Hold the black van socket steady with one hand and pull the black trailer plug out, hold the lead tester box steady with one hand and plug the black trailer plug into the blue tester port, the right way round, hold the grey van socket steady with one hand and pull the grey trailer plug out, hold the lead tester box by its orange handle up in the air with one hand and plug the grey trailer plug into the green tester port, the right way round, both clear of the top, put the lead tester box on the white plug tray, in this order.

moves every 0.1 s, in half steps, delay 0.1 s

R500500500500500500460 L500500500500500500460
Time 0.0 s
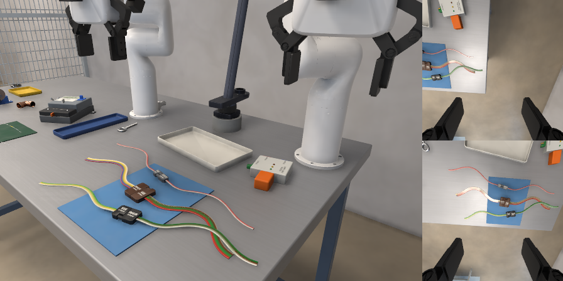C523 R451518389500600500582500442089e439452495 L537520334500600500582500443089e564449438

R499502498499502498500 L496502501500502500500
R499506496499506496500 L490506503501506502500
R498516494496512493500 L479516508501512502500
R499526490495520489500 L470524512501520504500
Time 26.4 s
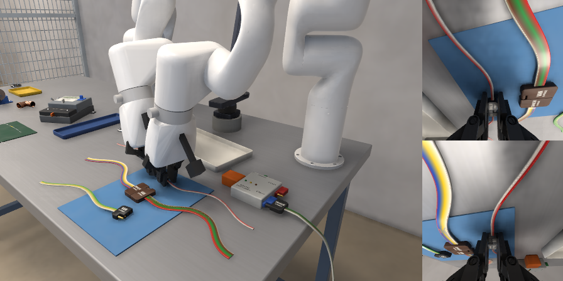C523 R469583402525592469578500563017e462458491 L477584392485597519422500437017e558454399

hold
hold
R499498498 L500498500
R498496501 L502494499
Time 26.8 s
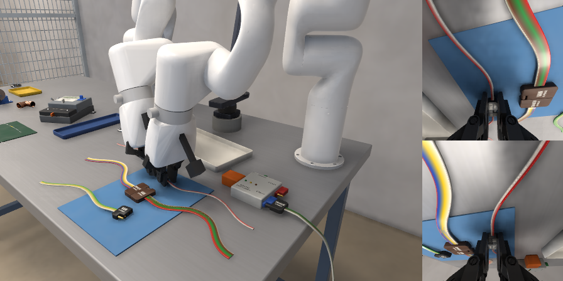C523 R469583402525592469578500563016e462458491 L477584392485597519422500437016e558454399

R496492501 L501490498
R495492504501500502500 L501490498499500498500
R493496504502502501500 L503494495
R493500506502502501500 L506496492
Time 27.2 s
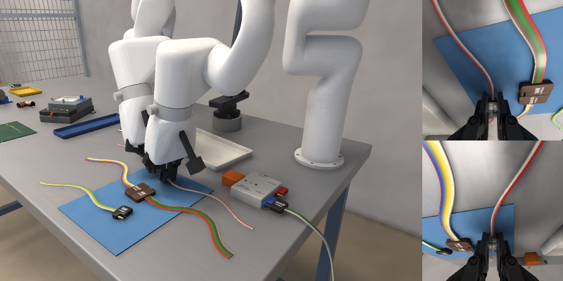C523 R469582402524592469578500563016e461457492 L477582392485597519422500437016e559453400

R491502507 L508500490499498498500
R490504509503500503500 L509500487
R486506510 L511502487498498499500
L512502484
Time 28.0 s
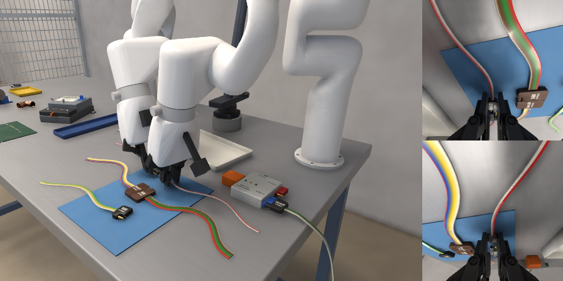C523 R467582403523593470578500562016e461457492 L479582389485597518423500437016e560453401

R509496493 L511500487502500501500
R503500497499500498500 L508500490
R503498497
R502500499
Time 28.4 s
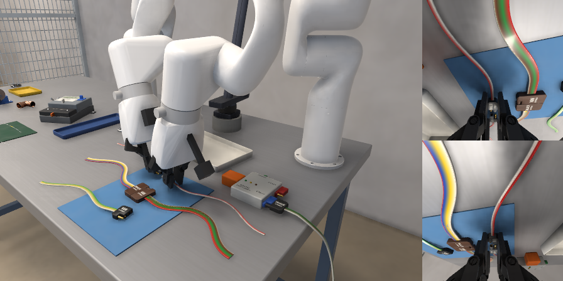C523 R469582402524592470578500563016e461457492 L481582387485597519422500437016e561453401

hold
hold
R500502500 L501492498
R500504500 L503484497
R500506500 L502468493
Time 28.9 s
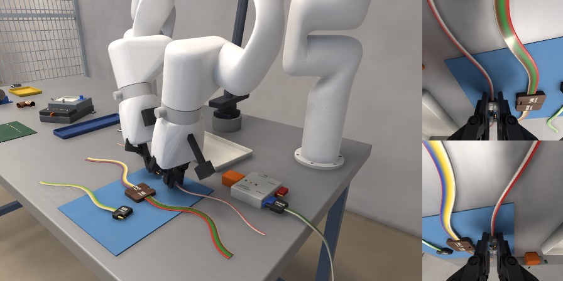C523 R469582402524592470578500563016e461457492 L481581387485597519422500437016e562452403

R500508500498500501510 L506458490
L501456481500496500500
R501506502 L501460473499492498500
L498466463499488498500
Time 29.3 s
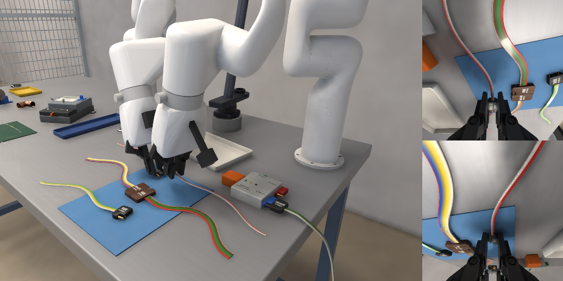C523 R469583402524592469578501563018e462457491 L482574385484597518423500436016e563449412

R500500500 L495470458500484500500
R500494500 L494472454502482499500
R498484501500500500531 L493470452500482500500
R496468507500498500500 L494472454500484500500
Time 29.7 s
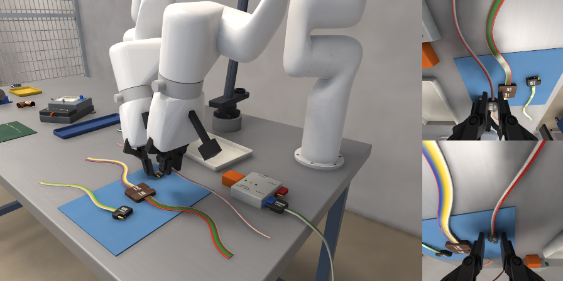C523 R469583402524592469578501563027e461457491 L481567377483597517430500428016e563449415

R496450507500494500500 L494474454500482500500
R504448507498480507500 L494474454500482500500
R514454505494462514500 L494472454500482500500
R527474501489440522500 L492472455500482500500
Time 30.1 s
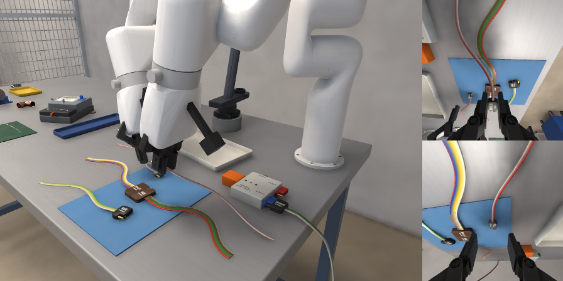C523 R469573403524592470571504570057e454452499 L480561366481597514441500419016e564449413

R533490493486426525500 L492474457500484500500
R543500492487418527500 L494480464500486500500
R542498488485416527500e521508492 L496484472500490500500
R542500488485416527500 L498490484500494500500
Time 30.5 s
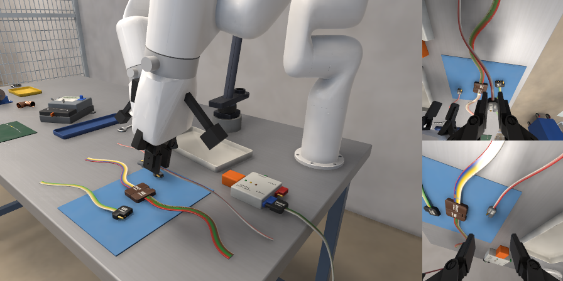C523 R476571402522594474523521595058e456453498 L478556358479597512451500413016e564450410

R543500490486416525500 L498494492
R541500491488416524500
R543498490488414524500
R543500490487414522500
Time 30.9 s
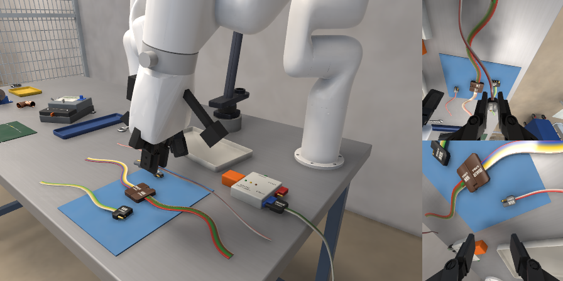C523 R485571400520595477460529587058e459454496 L478555356479597511452500412016e565450409

R541500491487416522500
R540498489487416520500
R543498490489414520500
R540498489491414519500e515512486
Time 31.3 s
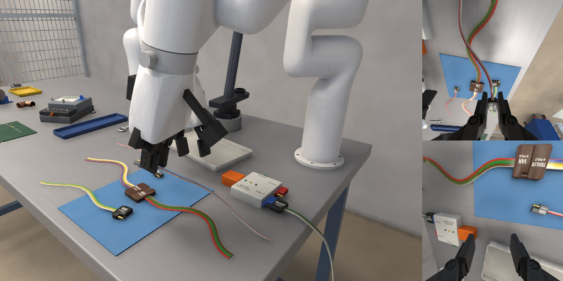C523 R493571398518596480418526551058e461456494 L478555356479597512452500412016e565450409

R543500490491414519500
R543500492490414517500
R540500489492414515500
R542500488492414515500
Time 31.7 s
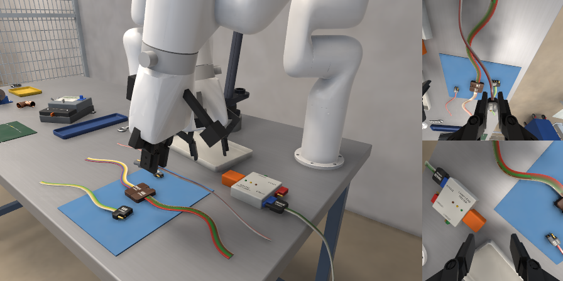C523 R502571396516597484402515490058e463458490 L478555356479597512452500412016e564450409

R541500491492414515500
R535504492493426512500
R527510493496442509500
R518516497497464505500
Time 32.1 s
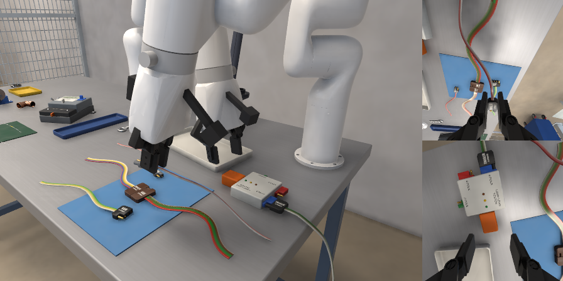C523 R511571394514598488427502432058e465462485 L478555356479597512452500412016e564450409

R508512498498484501500
R501508498500494500500
hold
R501500502500500500500
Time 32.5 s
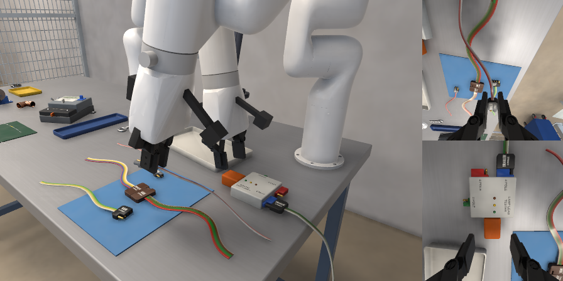C523 R512573394514598489436501423058e465463483 L478555356479597512452500412016e565450409

hold
R500500500
hold
R500502500500500500490
R503506497
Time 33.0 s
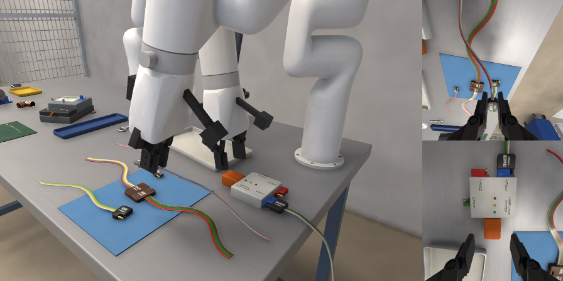C523 R512574394514598489436501423058e465463483 L478555356479597512452500412016e565450409

R509516493500502500500e515512494
R512528492
R512534492500502500500
R505538495
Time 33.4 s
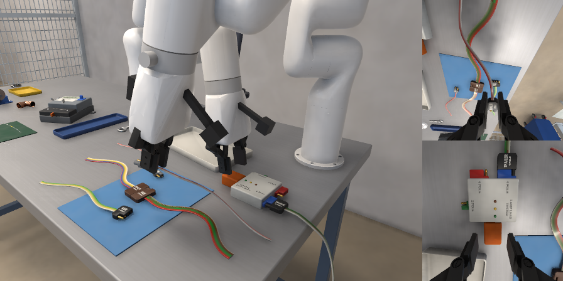C523 R514577392514598489435501424048e469466481 L478555356479597512452500412016e564450409

R503534497
R501522498
R502512499499500498460
R500506500500502500460
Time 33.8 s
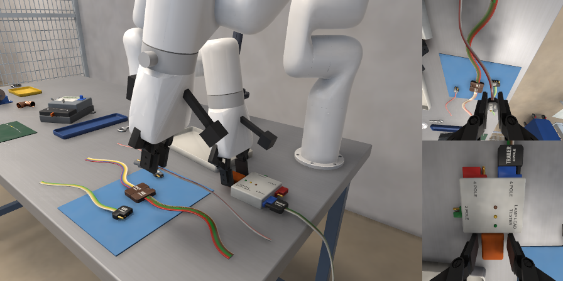C523 R515584392514598489435501424048e470469479 L478555356479597512452500412016e565450409

R500502500500500500460
hold
R500498500500500500460
R500498500500500500466
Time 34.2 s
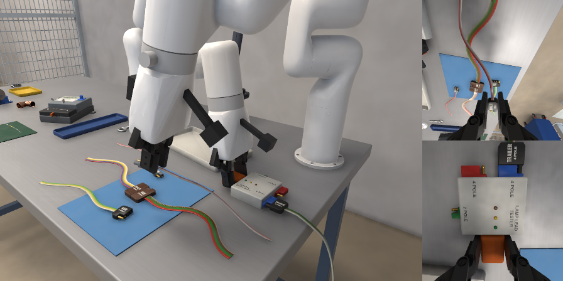C523 R515584392514598489435501424034e470469478 L478555356479597512452500412016e565450409

hold
hold
L499500498500498500500
R500492500 L491500490e506504478
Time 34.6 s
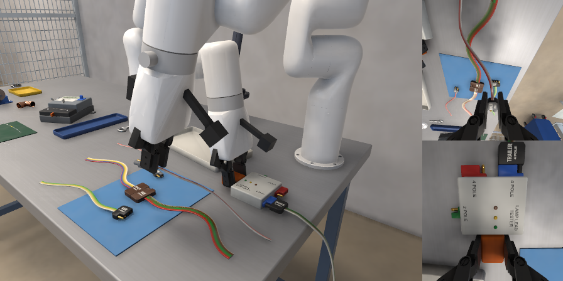C523 R515584392514598489435501424033e470469479 L478555356479597512452500412016e565450409

R500482500 L479498483500496500500e507510459
R498464499499504498500 L469496477500492500500
R490454501500506500500 L463494479500490500500
R469454502500514500500 L468496476500488500500
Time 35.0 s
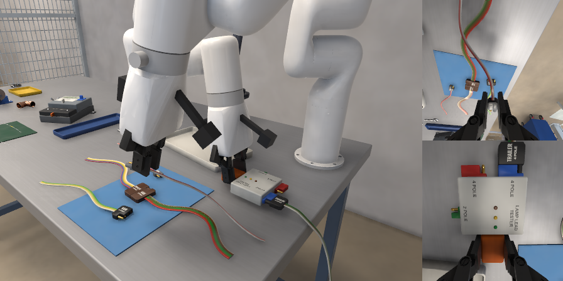C523 R515581392514599489434501425033e469467480 L474555353479597511455500411016e565451403

R451462503500522500500 L476496471500486500500
R433470504501530502500 L492494469500486500500
R425474506502534501500 L508492469498488501500
R423476507502536499500 L532494475498488501500
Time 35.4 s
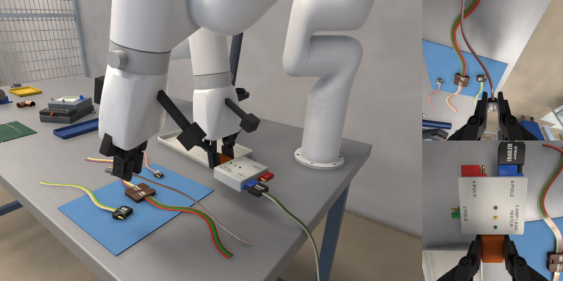C523 R503572393511599488422501438033e463460486 L470553346478597509465500406016e564454397

R418478504500536500500 L553496490500486500500
R418476504501536502500 L573494509500486500500
R419478506501536502500 L586494534500488500500
R422476505498536501500 L586496564500488500500
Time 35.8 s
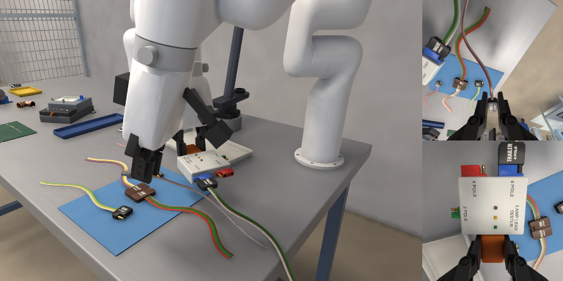C523 R489568394507599486410501457033e459457490 L480552345477597506473500404016e566450406

R421478505498536501500 L575496585500486500500
R419476506498536501500 L547494601500486500500
R421478507498536501500 L518494603502486499500
R423476507498536499500 L489496596502488499500
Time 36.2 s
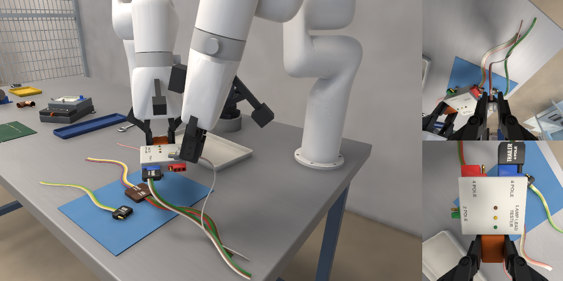C523 R472564395503599485402500482033e453454494 L494551361476597503482499402016e561450441

R429478505498532499500 L472498580502488499500
R443484503498526501500 L458506559502492499500
R463490502498516501500 L455516541502494499500e494500500
R484494500498508501500 L460526521e486492479
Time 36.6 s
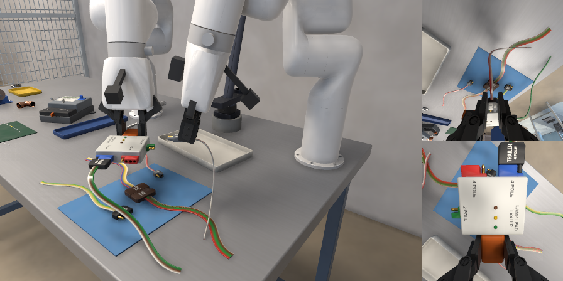C523 R457560396499599483400500505033e448451498 L489551378476597502490500400016e564455456

R494496500 L467528509
L478524502
L485514500
hold
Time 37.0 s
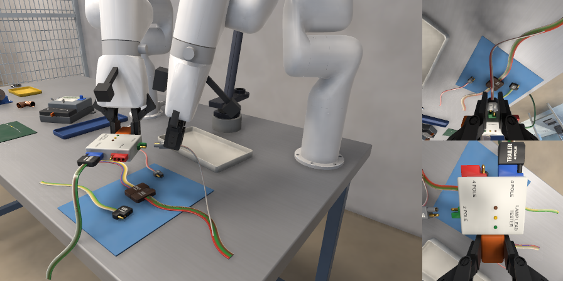C523 R455559396499598483400500509033e447451499 L482557381476597502492500400016e561452449

L498502501
hold
hold
hold
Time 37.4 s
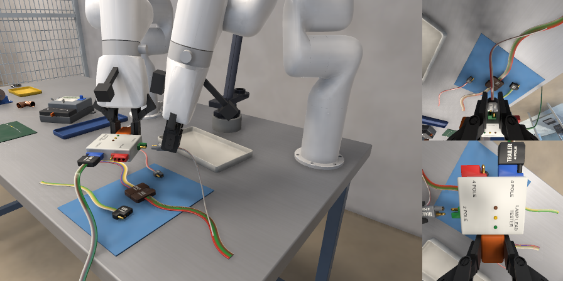C523 R455559396499598483400500509033e447451499 L482558381476597502492500400016e561452449

hold
hold
hold
hold
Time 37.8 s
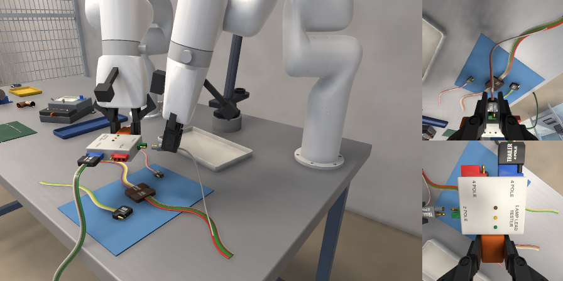C523 R455559396499598483400500509033e447451499 L482558381476597502492500400016e561452449

hold
hold
L498500499501500502500
L496502499501500504500
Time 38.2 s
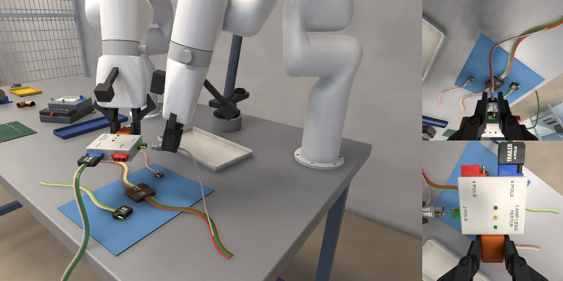C523 R455559396499598483400500509033e447451499 L482558381476597502492500400016e561452449

L492502502500500506500
L490502503500500506500
L490500501
L490500501501500502500
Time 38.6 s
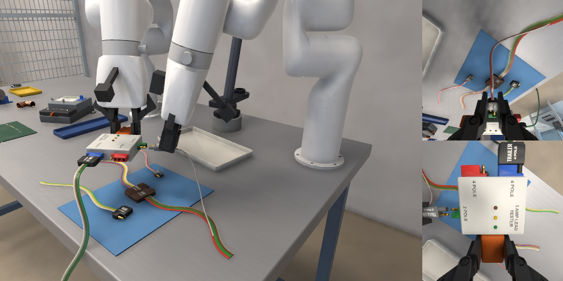C523 R455559396499598483400500509033e447451499 L480558381472596502492500400016e561452447

R502498499 L486500502
R504498499500498500500 L486500502501500502500
R510498497498496499500 L486496502
R516496500498494499500 L482496503499502502500
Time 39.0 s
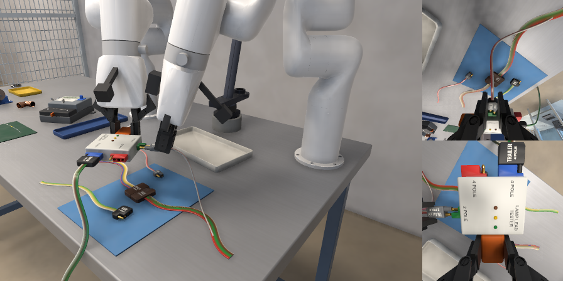C523 R455559396498599483400500509033e447451499 L478558381472596503492500400016e560451445

R519496501498492499500 L478496504499502504500
R523496500499490498500 L478494502
L478492502
R529496498497490497500
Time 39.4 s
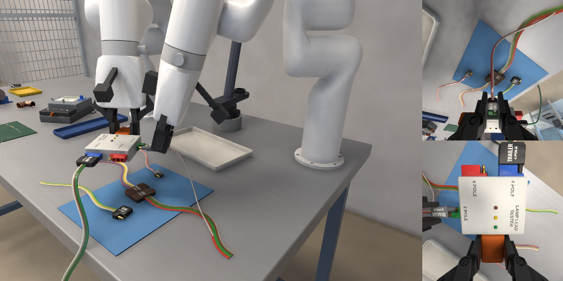C523 R455559396498599483400500509033e447451499 L477558381471596503491500400016e560451444

hold
R523496500
R518496499499494498500 L488496503
R513496501499496498500 L492496502499502502500
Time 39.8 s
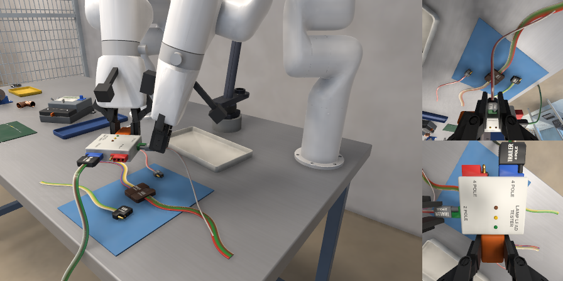C523 R455559396499598482400500508033e447451499 L476558381472596503491500400016e560451444

R506498500500498500500 L496498501500500500500
R500498500498500501500 L500500500
R498500501498502501500e508500500 L502502499
R496500501e506500500 L504502501
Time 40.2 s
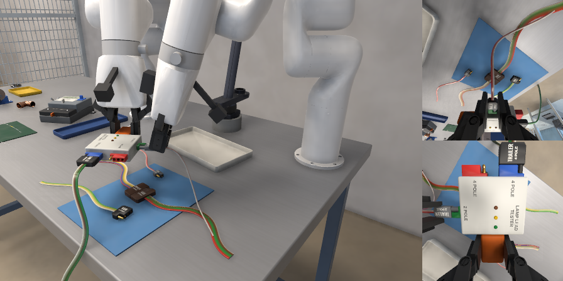C523 R455559396498598483400500509033e448451499 L476558381471596503491500400016e560451444

R494500500
L504500499499500498500
hold
hold
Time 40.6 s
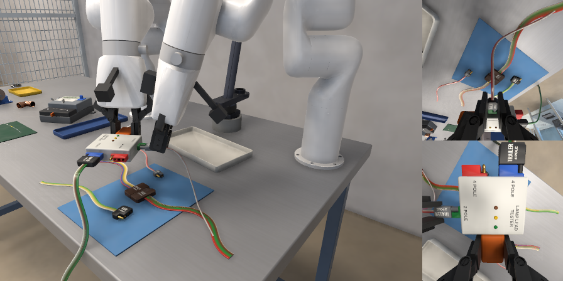C523 R455559396499598482400500509033e448451499 L476558381472596502491500400016e560451444

L504502499502500499520
R494498500
R496498499 L502500499
R498498501
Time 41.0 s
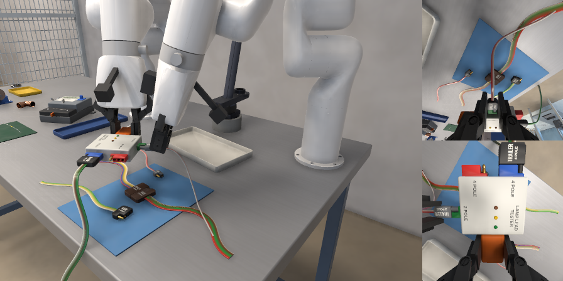C523 R455559396498598483400500509033e448451499 L476558381472596503491501400020e560451443

R504498501500498500500
R504498499 L501498502
L502492501498500501500
L508482498
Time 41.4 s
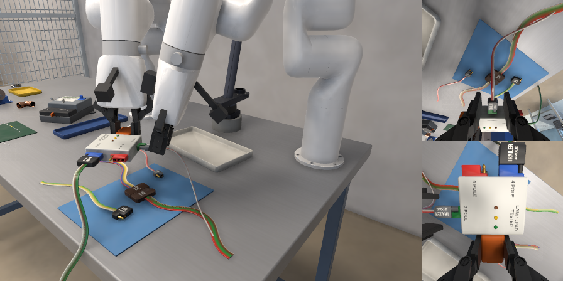C523 R455559396498599483400500509033e448451499 L476558381472596503491501400037e560451444

R501498502 L516468491
R504500507498496501500 L527454484
R515504523498490501500 L539448469
R523508539500482500500 L549446451
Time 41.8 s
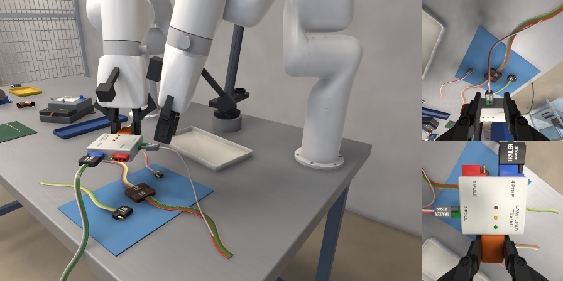C523 R456560398499598483400500506033e447451500 L482549378471596502491499400037e563453453

R535512559500472500500 L555444437
R542514569502466499500 L555446435
R548516578502464499500 L550454441
R544516577500464500500 L539466454e491498490
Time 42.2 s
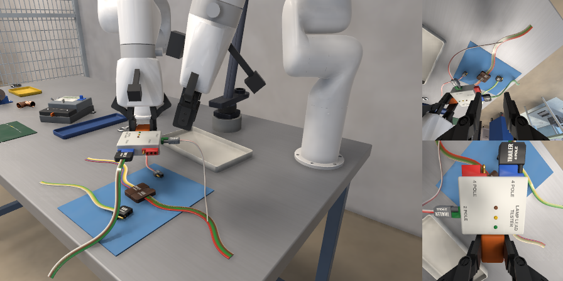C523 R463562410502599484401500486033e443449506 L492539367471596502491499400037e563454454

R544518577499464498500 L522480473
R546518578499464498500 L509492489
R546516578499462498500 L501498498
R544516577499462498500
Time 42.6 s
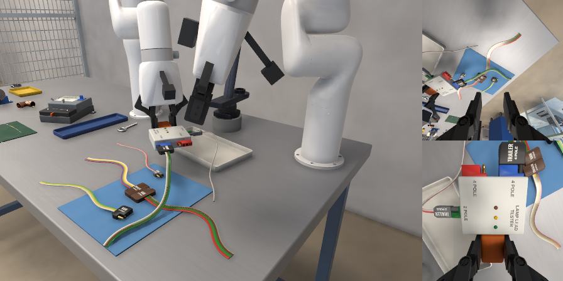C523 R473566426506599484408500461033e436448513 L496536362472596502491500400037e562453453

R544516577499464498500
R545518575499466498500
R535520561498472499500
R527522546499478498500
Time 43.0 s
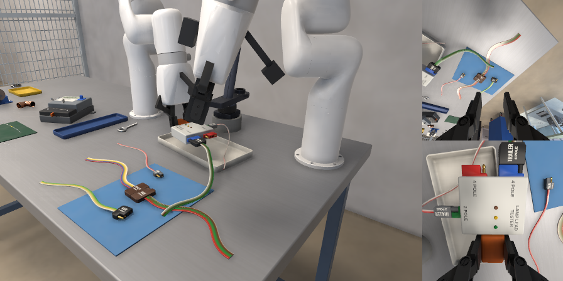C523 R482570443511598486422500437033e431448519 L496535362472596502491500400037e562453452

R516518527499486498500
R507512511500494500500
R501506504
hold
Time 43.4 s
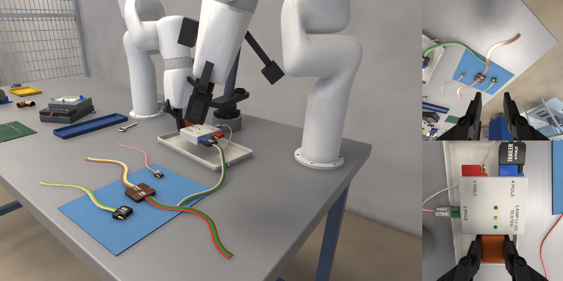C523 R484573447512598487426500432033e432448518 L496535362472596502491500400037e562453452

R500500500
hold
hold
hold
R499508496499498498500
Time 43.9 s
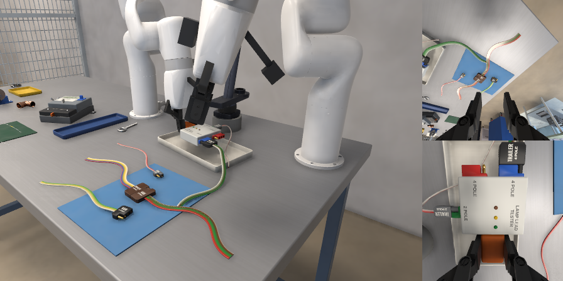C523 R484574447512598487426500432033e432448518 L496535362472596502491500400037e562453452

R496518495
R496530495499498496500
R498534494
R498534499
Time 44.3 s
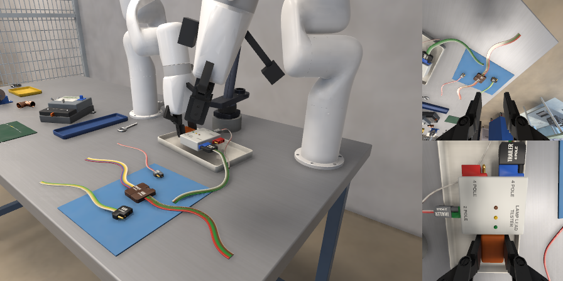C523 R484579446514598488427502431033e438448513 L496535362472596502491500400037e562453452

R499526498
R498518499
R499510498498500501518
R498506501
